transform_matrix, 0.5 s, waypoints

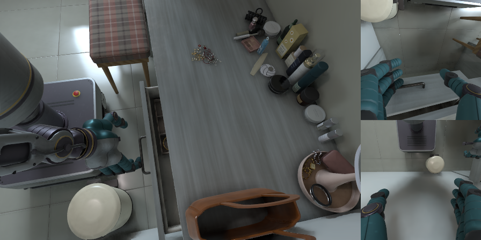R 550 55 1093, 0 0 -100, 0 100 0, 202, tips 0 -119 232, 37 116 235, 0 116 235, -37 116 235. L 310 500 676, -22 31 -93, -98 -4 21, 120, tips 0 76 232, 37 -72 234, 0 -73 234, -37 -72 234. Camera 551 634 1434, -37 11 -92, 18 98 5
right matrix: -1.000 0.000 -0.001 0.550 0.000 1.000 -0.001 0.055 0.001 -0.001 -1.000 1.093; gripper: 0.202; thumb: 0.000 -0.119 0.232; index: 0.037 0.116 0.235; middle: 0.000 0.116 0.235; ring: -0.037 0.116 0.235
left matrix: -0.024 -0.976 -0.216 0.310 -0.951 -0.044 0.306 0.500 -0.308 0.213 -0.927 0.676; gripper: 0.120; thumb: 0.000 0.076 0.232; index: 0.037 -0.072 0.234; middle: 0.000 -0.073 0.234; ring: -0.037 -0.072 0.234

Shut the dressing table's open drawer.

right matrix: -1.000 0.000 -0.002 0.550 0.000 1.000 -0.001 0.055 0.002 -0.001 -1.000 1.093
left matrix: -0.007 -0.977 -0.212 0.312 -0.940 -0.066 0.334 0.595 -0.340 0.202 -0.918 0.675; gripper: 0.121; index: 0.037 -0.073 0.234; middle: 0.000 -0.072 0.234; ring: -0.037 -0.075 0.234
